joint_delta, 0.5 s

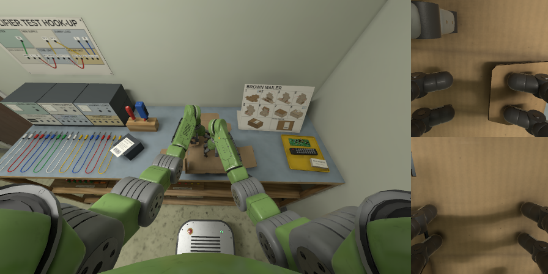R joints -18 9 31 59 138 121 64, 527 -48 17, 2 1 -100, -5 100 1, 84, tips 19 -50 146, 18 50 146, -18 50 146, -18 -50 147. L joints -13 37 3 55 151 113 68, 608 41 27, 0 -14 -99, -4 99 -14, 48, tips 18 32 131, 18 -32 130, -18 -32 130, -18 32 131. Torso joints 791. Base. Camera 100 1 778, 58 1 -81, 2 -100 0

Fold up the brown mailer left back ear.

R501509480490516473514506i500506500m500500500r500506501 L483533471449510440542501t500500499i500499500m500499500r500499500 T499 B500500500
